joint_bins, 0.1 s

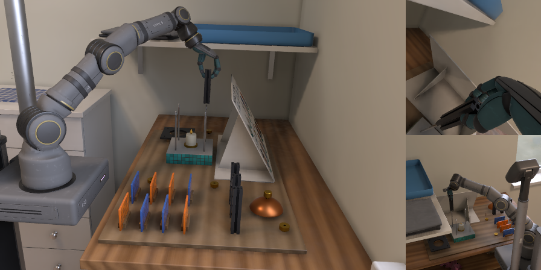R joints -44 42 15 36 -39 79 51, 481 396 1103, 0 0 -100, 100 3 0, 16, tips 13 25 104, 20 54 105, 5 54 105. Torso joints 495. Base. Camera 544 -898 1344, -5 94 -34, 100 7 3

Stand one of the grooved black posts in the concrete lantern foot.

129 128 130 130 126 127 130 3 128 128 128 128 128 128 128 128 128 128 128 128 128
